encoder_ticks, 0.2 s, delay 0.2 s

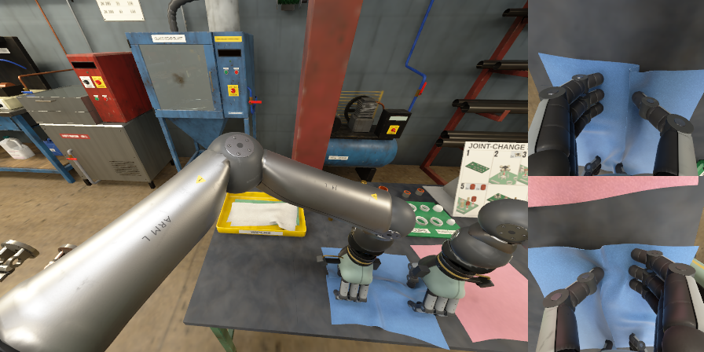R joints 127 78 -135 128 -79 0 -42, 369 -396 6, -1 0 -100, -100 3 1, 31, tips 0 -25 145, 23 28 147, 0 24 147, -23 25 147. L joints 104 -22 -107 82 -68 18 14, 376 -201 7, -3 -1 -100, 100 -3 -3, 36, tips 0 30 145, 23 -24 147, 0 -23 147, -23 -24 147. Torso joints 653. Base. Head 6 37. Camera 137 6 562, 79 8 -61, 10 -100 0
3489,2939,514,3499,1149,2053,1572,31,0,-25,145,23,28,147,0,24,147,-23,25,147,3233,1798,826,2981,1272,2249,2204,36,0,30,145,23,-24,147,0,-23,147,-23,-24,147,653,0,0,2048,2112,2472

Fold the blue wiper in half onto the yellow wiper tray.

3478,2926,515,3483,1164,2052,1567,11,0,-11,141,23,17,145,0,16,145,-23,15,145,3234,1795,820,2969,1272,2250,2195,29,0,30,144,23,-16,147,0,-16,146,-23,-16,147,652,0,0,2048,2112,2472
